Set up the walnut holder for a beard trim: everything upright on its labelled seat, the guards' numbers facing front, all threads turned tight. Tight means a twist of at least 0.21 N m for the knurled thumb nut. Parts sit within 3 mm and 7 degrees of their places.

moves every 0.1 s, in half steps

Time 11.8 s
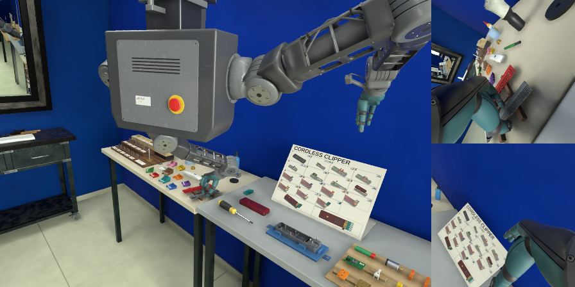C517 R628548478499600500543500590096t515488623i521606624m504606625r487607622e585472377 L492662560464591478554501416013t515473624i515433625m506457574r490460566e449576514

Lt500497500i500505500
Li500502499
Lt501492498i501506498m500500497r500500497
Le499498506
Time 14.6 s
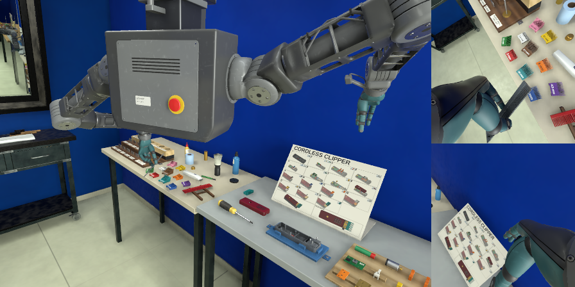C517 R627548478499600501543500590096t515488623i521606624m504606625r487607622e585472377 L422624567553576463555436447011t515472624i515435625m506455564r490458557e355553503

L400458511490482465500e454454443
L397460509492482465500
L397460509492482465500
L398460511492484467500
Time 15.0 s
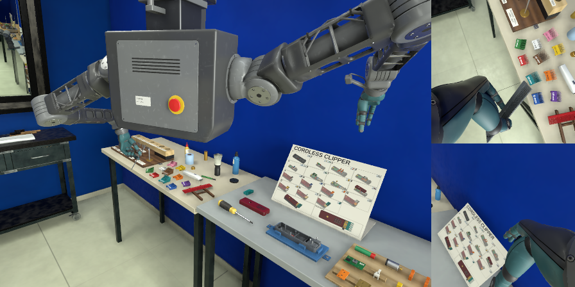C517 R628548478499600501543500590096t515488623i521606624m504606625r487607622e585472376 L401615570575558467543420458011t515472624i515435625m506455564r490458557e348547491

L402462510492484467500
L412466508493486469500
L431474505495488477500
L456482504496492484500
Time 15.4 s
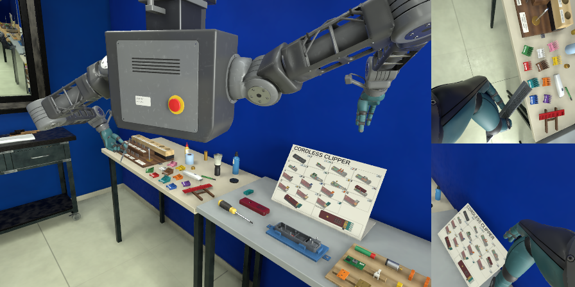C517 R628548478499600501543500590096t515488623i521606624m504606625r487607622e585472377 L385608571587541473531412465011t515472624i515435625m506455564r490458557e349549486

L480492502
L494496501
hold
Lt499492498
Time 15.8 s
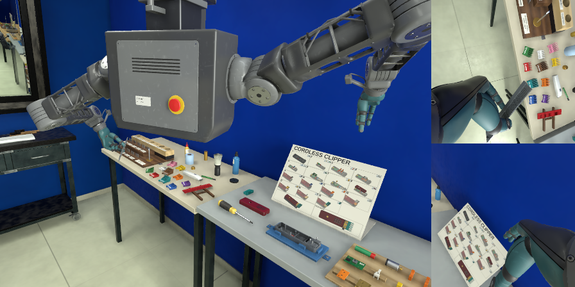C517 R628548478499600500543500590096t515488623i521606624m504606625r487607622e585472377 L383607572588539473529411466011t515472624i515435625m506455564r490458557e349549486

hold
B502504494
B504512483
B508521470
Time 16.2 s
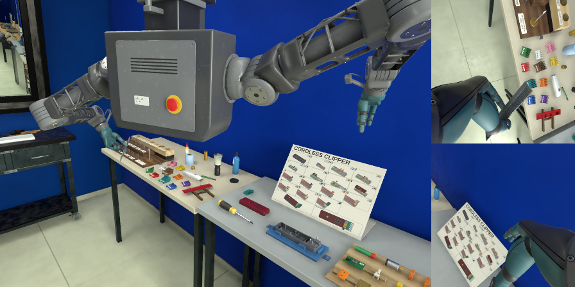C517 R626547475499600500545500589096t515488623i521606624m504606625r487607622e582472376 L385607576587539470528411465011t514472624i515435625m506455564r490458557e348549489

Lt502492498 B511530458
B513538448
B514545438
B513552431
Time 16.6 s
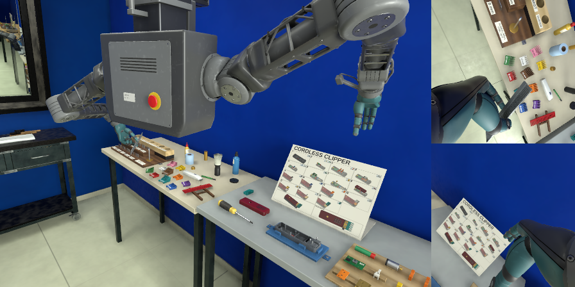C517 R617547463499600501559500581096t515488623i521606624m504606625r487607622e561472372 L395607600581539457522411461011t515472624i515435625m506455564r490458557e345549518

B511557425
B510561421
L500500502 B507563419
B502563419
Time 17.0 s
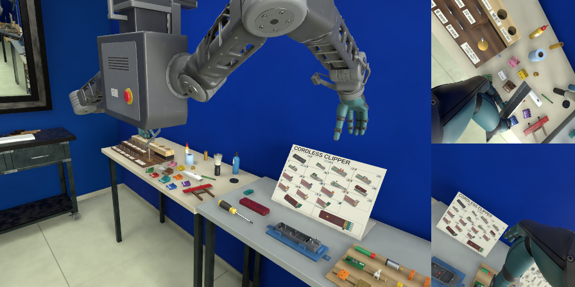C517 R596547445500600501576500565096t515488623i521606624m504606625r487607622e522472369 L411607630569539440513411457011t515472624i515435625m506455564r490458557e344549560

B498560422
B496556426
B494551433
B492544441
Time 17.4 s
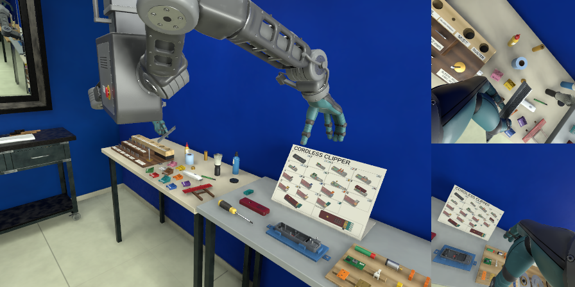C517 R571548430500600501587500548096t515488623i521606624m504606625r487607622e481472372 L428607649555539427504411455011t515472624i515435625m506455564r490458557e349549596

B491536451
B492527461
B494518473
B497509486
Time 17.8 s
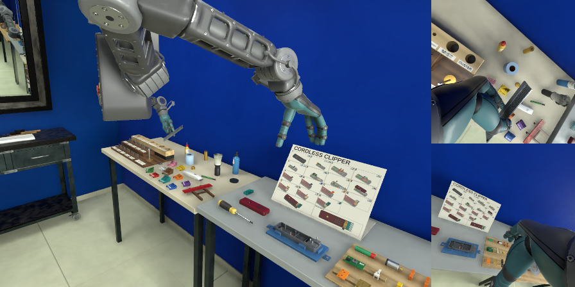C517 R556548423500600501592500539096t515488623i521606624m504606625r487607622e458472375 L436607655548539421499411455011t515472624i515435625m506455564r490458557e353549613

hold
hold
hold
hold
hold
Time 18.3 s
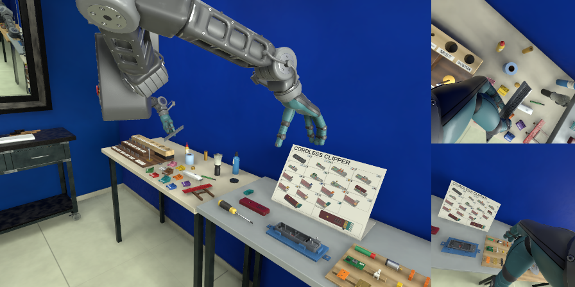C517 R556548423500600501592500539096t515488623i521606624m504606625r487607622e457472375 L436607655548539421499411455011t515472624i515435625m506455564r490458557e353549614

R500504500 L500504500
R500516500e500516500 L500516500e500516500
R500530500e500532500 L500530500e500532500
R500544500e500544500 L500544500e500544500
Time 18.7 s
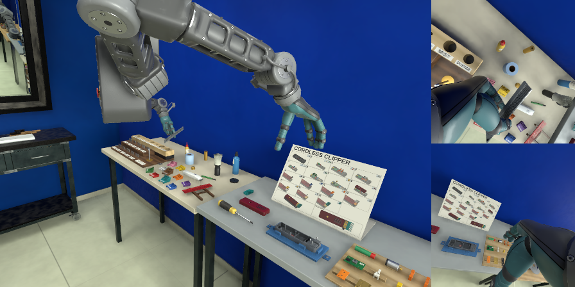C517 R556551423500600501592500539096t515488623i521606624m504606625r487607622e457475375 L436611655548539421499411455011t515472624i515435625m506455564r490458557e353552614

R500552500e502544500 L500552500e502546500
R500554500e502544500 L500554500e502546500
R500546500e500542500 L500546500e500544500
R500544500e500544500 L500544500e500544500
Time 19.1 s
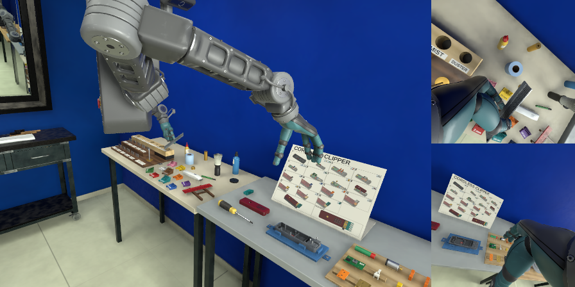C517 R556562423500600501592500539096t515488623i521606624m504606625r487607622e457485375 L436621655548539421499411455011t515472624i515435625m506455564r490458557e353562614

R500542500e500544500 L500542500e500544500
R500542500e500544500 L500544500e500544500
R500540500e498544500 L500542500e500542500
R500540500e500544500 L500542500e500542500
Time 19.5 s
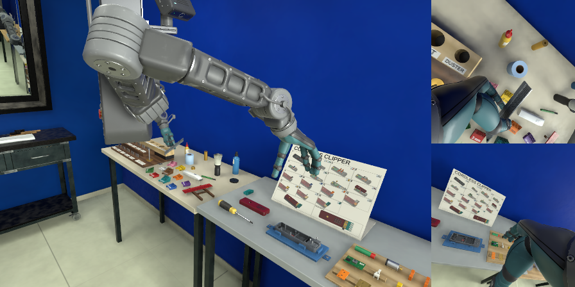C517 R556570423500600501592500539096t515488623i521606624m504606625r487607622e457494375 L436630655548539421499411455011t515472624i515435625m506455564r490458557e353571614

R500540500e500542500 L500540500e500542500
R500536500e498540500 L500534500e498540500
R500522500e496532501 L500522500e496530501
hold
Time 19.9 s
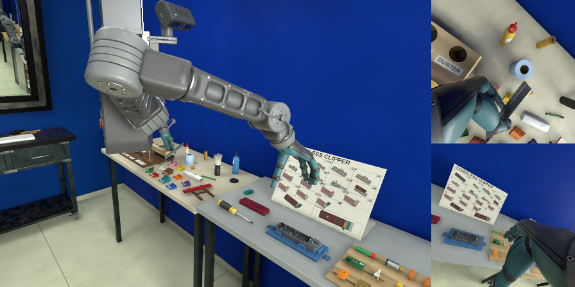C517 R556577423500600501592500539096t515488623i521606624m504606625r487607622e457502375 L436637655548539421499411455011t515472624i515435625m506455564r490458557e353579614

hold
hold
hold
hold
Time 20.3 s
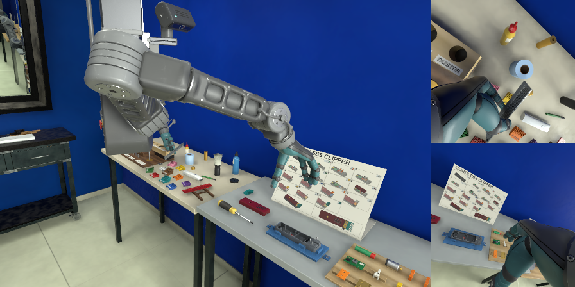C517 R556577423500600501592500539096t515488623i521606624m504606625r487607622e456502375 L436637655548539421499411455011t515472624i515435625m506455564r490458557e353579614

L492496508504496499500
L479492517507492496500
L464488531513484493500
L453484544518478490500
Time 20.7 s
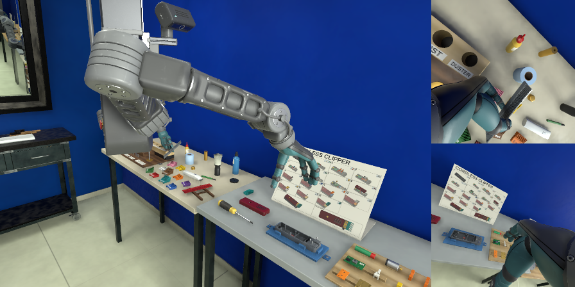C517 R556577423500600501592500539096t515488623i521606624m504606625r487607622e456502375 L431635660555543428500414449011t515472624i515435625m506455564r490458557e350580611

L444480552522474489500
L440480553524474488500
L440480553524472486500
L441480555524472486500
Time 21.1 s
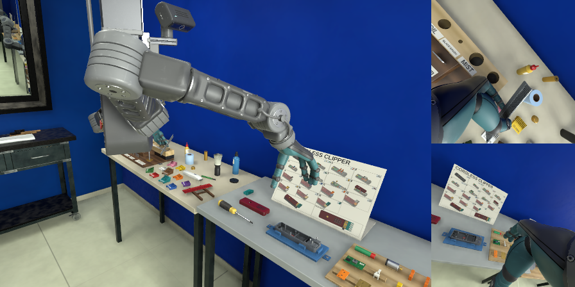C517 R556577423500600501592500539096t515488623i521606624m504606625r487607622e456502375 L420631672571547448504424435011t515472624i515435625m506455564r490458557e344582601

L441478555524472486500
L441478555526474488500
L443480554524472488500e490512465
L443482554524472488500
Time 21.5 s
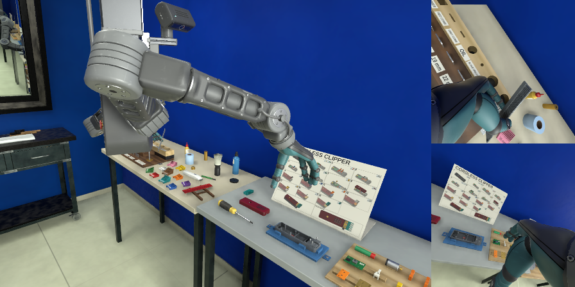C517 R556577423500600501592500539096t515488623i521606624m504606625r487607622e456502375 L408627684583547472511435425011t515472624i515435625m506455564r490458557e342586593

L443482554524472486500
L442482552526472486500
L445480554526472488500
L445482554524472488500
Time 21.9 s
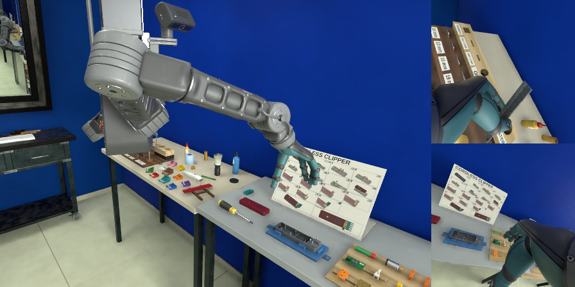C517 R556577423500600501592500539096t515488623i521606624m504606625r487607622e456502375 L396623697591542497522448417011t515472624i515435625m506455564r490458557e343590588

L445484554524472486500
L445490554524472486500
L445494554524472488500
L445496554524472488500
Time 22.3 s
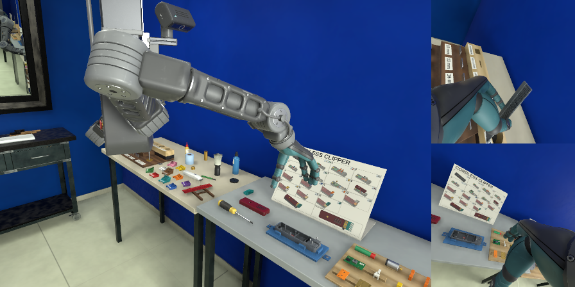C517 R556577423500600501592500539096t515488623i521606624m504606625r487607622e456502375 L384620709592532521534460415011t515472624i515435625m506455564r490458557e347596586

L445500554524472488500
L447502555526472486500
L449502555526472486500
L447502555524472488500
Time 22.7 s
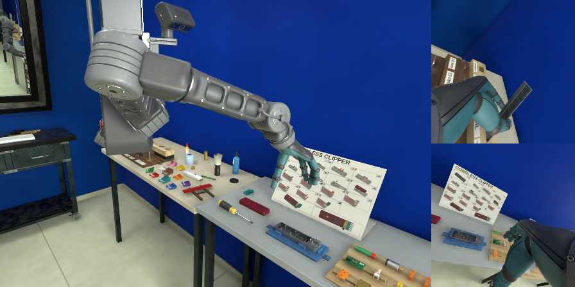C517 R556577423500600501592500539096t515488623i521606624m504606625r487607622e456502375 L373620721588517544547471417011t515472624i515435625m506455564r490458557e356601590

L447502555524472488500
L449504555524472488500
L458510549520476489500
L467516536517480492500
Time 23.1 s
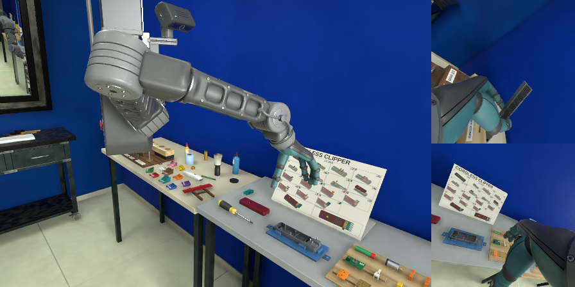C517 R556577423500600501592500539096t515488623i521606624m504606625r487607622e456502375 L363621732580502560559479422011t515472624i515435625m506455564r490458557e367604599

L481518523509488496500
L492518510503494497500
hold
L498504500
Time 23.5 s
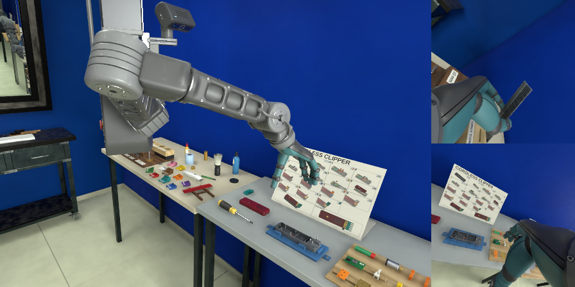C517 R556577423500600501592500539096t515488623i521606624m504606625r487607622e456502375 L361624734578499563562480424011t515472624i515435625m506455564r490458557e372603604

hold
L500500500
hold
L500504502500498500500
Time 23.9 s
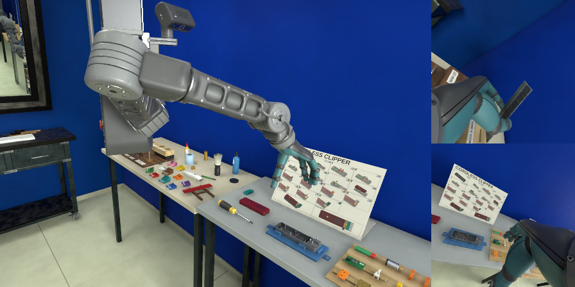C517 R556577423500600501592500539096t515488623i521606624m504606625r487607622e456502375 L361624734577499563562480424011t515472624i515435625m506455564r490458557e372603604

L498510502
L499512504498498500500
L499510504
L499510504498498502500
